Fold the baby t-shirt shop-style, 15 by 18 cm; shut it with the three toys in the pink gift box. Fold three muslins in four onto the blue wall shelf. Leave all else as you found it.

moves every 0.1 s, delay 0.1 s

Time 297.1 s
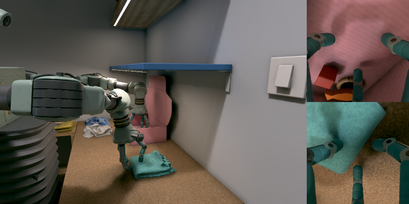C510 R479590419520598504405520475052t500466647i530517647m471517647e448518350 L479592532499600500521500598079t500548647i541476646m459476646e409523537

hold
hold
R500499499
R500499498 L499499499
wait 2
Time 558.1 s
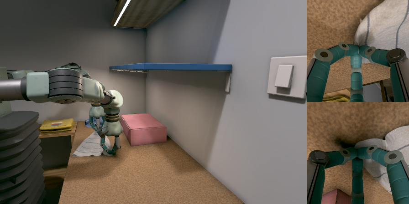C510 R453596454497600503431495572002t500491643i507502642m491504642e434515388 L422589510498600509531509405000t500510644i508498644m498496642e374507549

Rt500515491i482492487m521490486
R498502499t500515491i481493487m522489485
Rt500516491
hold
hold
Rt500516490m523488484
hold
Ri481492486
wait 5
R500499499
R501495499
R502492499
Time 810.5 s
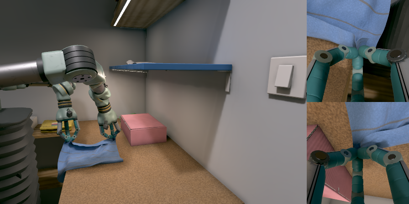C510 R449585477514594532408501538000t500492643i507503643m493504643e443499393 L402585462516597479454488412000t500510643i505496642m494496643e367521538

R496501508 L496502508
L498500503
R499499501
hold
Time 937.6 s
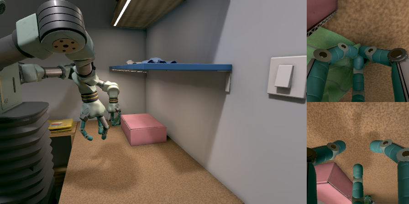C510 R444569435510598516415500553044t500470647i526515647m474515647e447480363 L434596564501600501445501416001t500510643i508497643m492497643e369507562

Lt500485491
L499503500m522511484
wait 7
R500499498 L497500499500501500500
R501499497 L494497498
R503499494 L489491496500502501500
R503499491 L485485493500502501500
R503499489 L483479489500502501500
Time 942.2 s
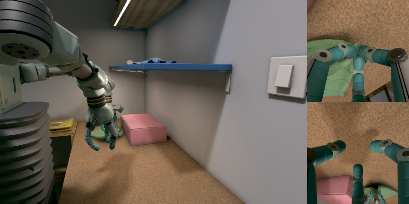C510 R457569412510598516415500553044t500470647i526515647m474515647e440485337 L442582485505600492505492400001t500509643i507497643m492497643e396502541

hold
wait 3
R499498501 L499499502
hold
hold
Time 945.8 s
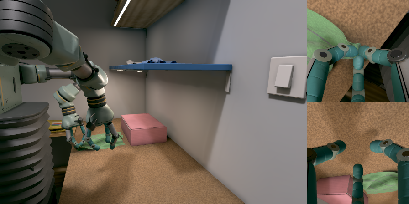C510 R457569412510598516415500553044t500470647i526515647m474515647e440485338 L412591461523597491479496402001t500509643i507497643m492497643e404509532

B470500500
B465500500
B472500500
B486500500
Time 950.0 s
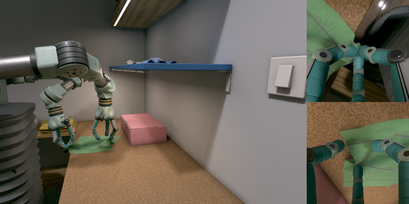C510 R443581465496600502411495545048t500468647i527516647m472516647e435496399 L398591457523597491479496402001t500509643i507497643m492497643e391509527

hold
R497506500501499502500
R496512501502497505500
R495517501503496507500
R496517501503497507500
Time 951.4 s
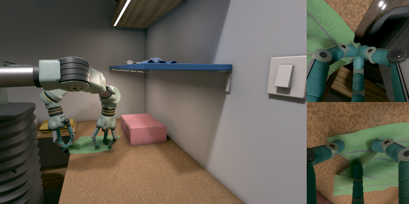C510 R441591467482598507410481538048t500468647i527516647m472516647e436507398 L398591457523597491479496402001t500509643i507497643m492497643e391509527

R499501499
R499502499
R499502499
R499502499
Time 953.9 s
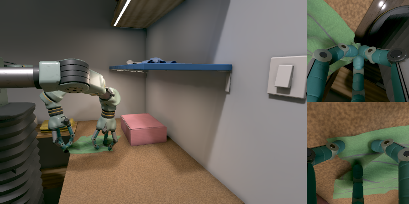C510 R441594466483598507409482538047t500469646i527516647m472516647e436508399 L398591457523597491479496402001t500509643i507497643m492497643e391509527

R501502487
R502501486t500496502
R503501486t500495502
R503501486t500494502
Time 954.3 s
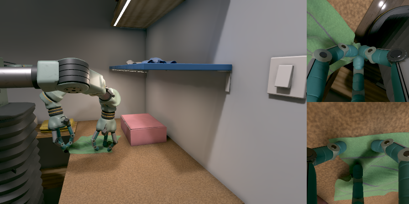C510 R441594463483598507409481538046t500471646i527516647m472516647e437508395 L398591457523597491479496402001t500509643i507497643m492497643e391509527

R503501486t500493502
R502501487t500492502
R502502489
R501502491t500492502
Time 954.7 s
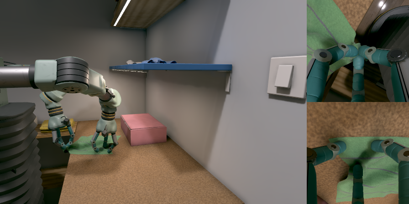C510 R443594458483598507409481538046t500470646i527516647m472516647e438507391 L398591457523597491479496402001t500509643i507497643m492497643e391509527

Rt500491502
R500502496
Rt500491502
Rt500491502
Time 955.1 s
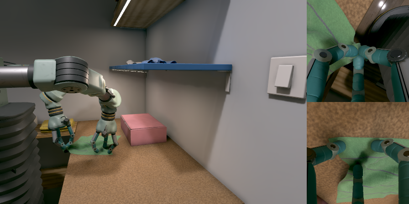C510 R443594457483598507409481538047t500470646i527516647m472516647e439507390 L398591457523597491479496402001t500509643i507497643m492497643e391509527

R500502497t500490502
hold
R500502497500501499500t500490502
R499503498499502497500
R499503499497503495500t500490502
R498503500497503494500
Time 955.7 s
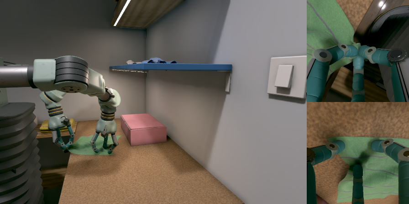C510 R443594457486599507410484539048t500468646i527516647m472516647e438506390 L398591457523597491479496402001t500509643i507497643m492497643e391509527

R498503501497504494500
R498503501497504494500
R499503501497503494500t500493502
R499503501497503494500
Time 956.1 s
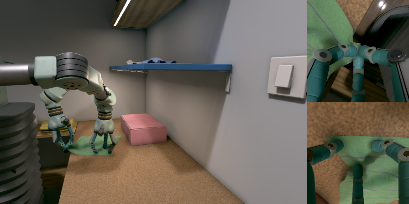C510 R442594458493600504410492544049t500466646i527516647m472516647e438504393 L398591457523597491479496402001t500509643i507497643m492497643e391509527

R499503500498503495500t500494502
R499502500t500495502
Rt500496502
hold
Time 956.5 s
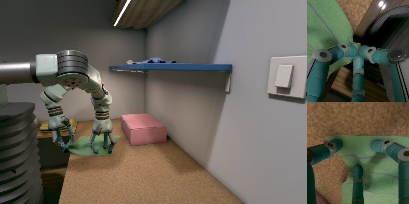C510 R442595458500600501412499547050t500465647i527516647m472516647e437503396 L398591457523597491479496402001t500509643i507497643m492497643e391509527

Rt500497501
Rt500498501
hold
R500503499t500498500
Rt500499500
hold
Rt500499500
Rt500501500m501499500
Rt500505499i495496498m506496498
R499503499t500510497i489493496m511493496
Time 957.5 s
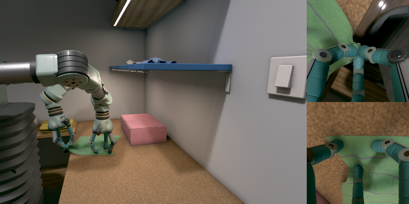C510 R442595458500600501412500547049t500467647i527516647m472516647e437503396 L398591457523597491479496402001t500509643i507497643m492497643e391509527

Rt500513496i485491494m515491494
Rt500513496i487492495m513493495
Rt500509498i491495497m509495497
R498501499t500503500i498499500m502499500
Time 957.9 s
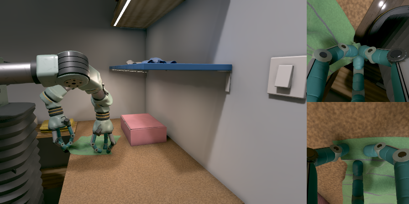C510 R443596458500600501412500547020t500478643i514508642m486508642e437503396 L399591457523597491479496402001t500509643i507497643m492497643e391509527

R498502499t500500502i502501503m498501503
Rt500498502i504503503m496502503
R498503500t500497502i504503503m496502503
Rt500497502i503502502m497502502
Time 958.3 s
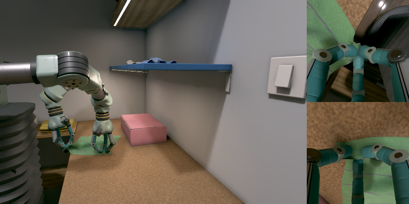C510 R443596458500600501412500547016t500482643i513507643m487508643e437503396 L398591457523597491479496402001t500509643i507497643m492497643e391509527

Rt500496503i504502502m496502502
Rt500494503i507504503m493504503
R498503499t500492503i509505503m491505503
R499503499t500491503i509505503m491505503
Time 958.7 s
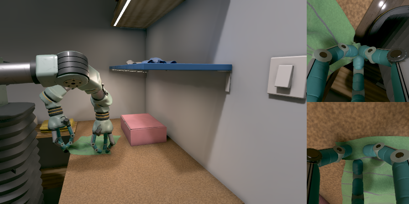C510 R442596458500600501412500547021t500481644i516509644m484509645e437503396 L398591457523597491478496402001t500509643i507497643m492497643e391509527

Rt500491503i509505502m491506502
Rt500490503i509506503m491506502
R499503498t500490503i509506503m491506502
Rt500494502i504503502m497502501
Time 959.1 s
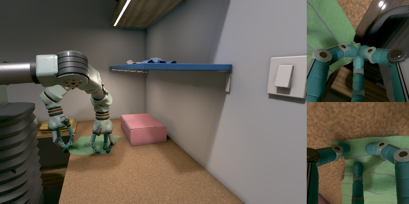C510 R442595459500600501412499547033t500476645i520512645m478513646e437503396 L398591457523597491479496402001t500509643i507497643m492497643e391509527

Rt500501500i497499499m504497499
Rt500506499i491495497m511493497
R499503498t500511496i486492493m516490493
R498502499t500512495i485491492m516491492
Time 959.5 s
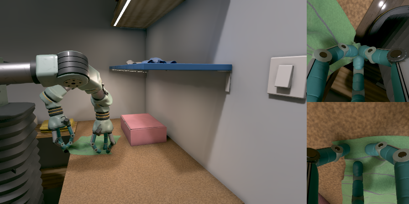C510 R443595458500600501412500547023t500479644i516509644m483509644e437503396 L398591457523597491479496402001t500509643i507497643m492497643e391509527

Rt500510496m512494494
R498501500t500503500i497498500m503499500
R499501499t500498502i501502503m499501502
R499502499t500497503i503503504m497502503
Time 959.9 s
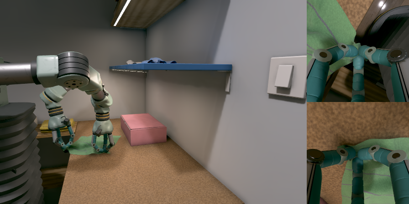C510 R442596458500600501412499547005t500487641i508504640m492504641e437504396 L398591457523597491479496402001t500509643i507497643m492497643e391509527

Rt500496503i504503503m496503503
Rt500495504i504503503m495503503
Ri505503503
R499504499m496503503
R499504499t500494504i505503503m495503503
Rt500493504i506503503m495503503
R499503499i507504503m494503503
Rt500494503i505503503m496503503
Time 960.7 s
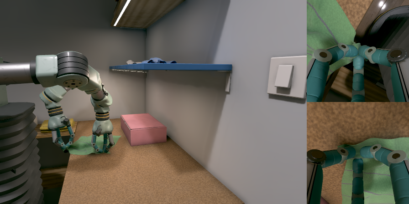C510 R442596458500600501412499547011t500487643i512507644m488507644e437503396 L398591457523597491479496402001t500509643i507497643m492497643e391509527

R499503499t500497502i500500501m500500501
Rt500501501i496498499m504498499
Rt500501500
Rt500502500i495497498m505497498
Rt500504499i493496497m507496497
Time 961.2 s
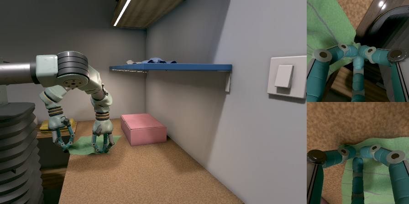C510 R443596458500600501412499547007t500488643i510506643m490506644e437503396 L398591457523597491479496402001t500509643i507497643m492497643e391509527

R498502500t500505499i492495496m508495496
Rt500509496i489494493m512493492
Rt500511495i486492491m515492490
R498503500t500513493i484491489m517491488
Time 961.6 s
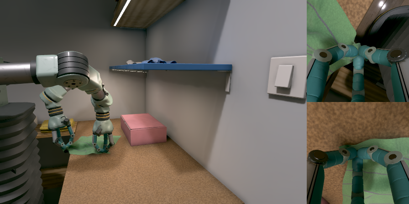C510 R443596458500600501412500547001t500490643i507503642m492504643e437503396 L398591457523597491479496402001t500509643i507497643m492497643e391509527

Rt500514492i482491487m519489486
Rt500515492i481490486m520488485
R497503500t500516491i480490485m521488484
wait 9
R497501500 L499498500
R497497499501499500500 L500496499
R498490498502499499500 L500493498
R499482497504500498500 L501490496
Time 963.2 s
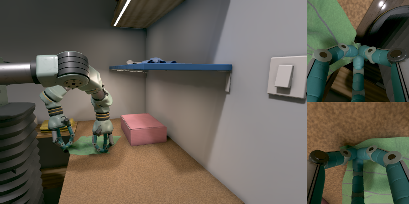C510 R442596458500600501412499547001t500491643i506503642m492505643e437503396 L398591457523597491479496402001t500509643i507497643m492497643e391508527

R500475496505500497500 L501487494
R501473495506500496500 L502483493500501500500
R503472495506499495500 L504479491500502501500
R507473495506498494500 L505476488499503501500
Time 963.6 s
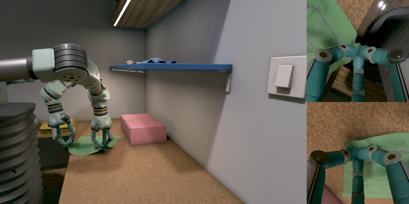C510 R443588457503600507411500546000t500491643i506503642m492505643e438498390 L399586456523597491478496402001t500509643i507497643m492497643e391505526

R509473495506497494500 L505475486499504501500
R510474494506497494500 L505474485498505502500
R510475493506498495500 L506474484498505501500
R508476492506498495500 L506475484498505501500
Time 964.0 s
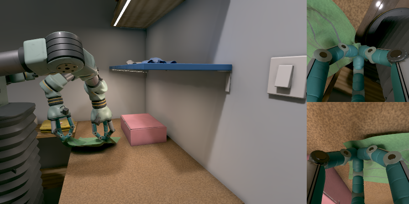C510 R446578456511598515410503543000t500491643i506503642m492505643e438491383 L401577451521597488474494404001t500509643i507497643m492497643e392498524

R507476492505498495500 L506476484499505501500
R506477491505498495500 L506477484499505501500
R506478490505498494500 L506478484499505500500
R506479490505499494500 L506479483498506500500
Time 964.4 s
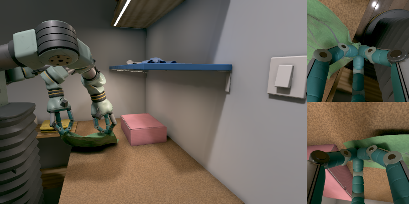C510 R450569453517596522409506541000t500491643i506503642m492505643e437486374 L404568445518597485467492406001t500509643i507497643m492497643e393492521

R505478489504499494500 L507479482498506500500
R505479489504499495500e496490481 L507478482498505500500
R505479488504499495500e495490480 L507479482499505500500
R506480487504499496500e495491480 L506479482499505500500
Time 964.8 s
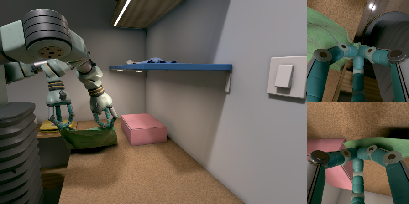C510 R452562449524593529409511540000t500491643i506503642m493505643e435482366 L407561438517597482461490409001t500509643i507497643m492497643e394488517

R506479486503499496500 L506480481499504499500
R506479487503499497500 L506479481498504499500
R505480486502499498500 L507479482
R505480486501500498500 L507479482499502500500
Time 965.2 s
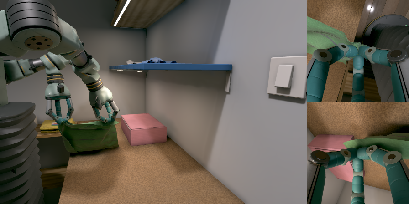C510 R455554444528590533409514540000t500491643i506503642m493505643e433478358 L410553431516597480455489411001t500509643i508497643m492497643e395483511

R506479486 L506480482
R506479485 L506480482
R507479484 L506480482
R507479483 L506479482
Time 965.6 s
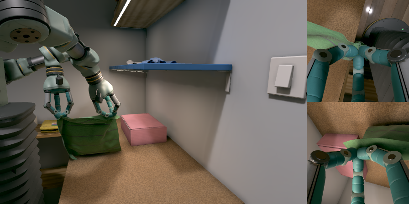C510 R458547438529589534409515540000t500491643i506503642m493505643e430475351 L413545424515596479454488412001t500509643i508497643m492497643e396479505

R507480483 L506479482
R506480482 L506480482
R506482483 L505482483
R505483485 L505484486
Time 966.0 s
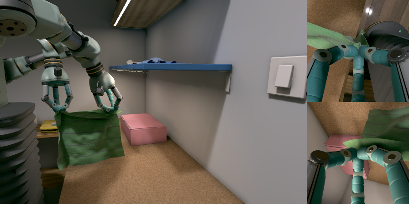C510 R461539431529589534409515540000t500491643i506503642m493505643e427473344 L415538416515596479454488412001t500509643i508497643m492497643e397475498

R504488489500500500500 L503488490
R502492493 L502492494
R500496497 L500495498
hold
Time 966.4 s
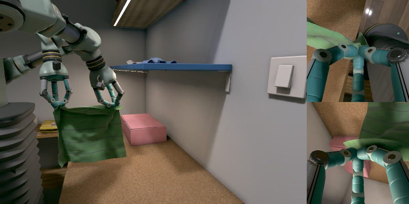C510 R463535426529589534409514540000t500491643i506503642m493505643e425472340 L417534412515596479454488412001t500509643i508497643m492497643e397472494

hold
hold
L498499500
hold
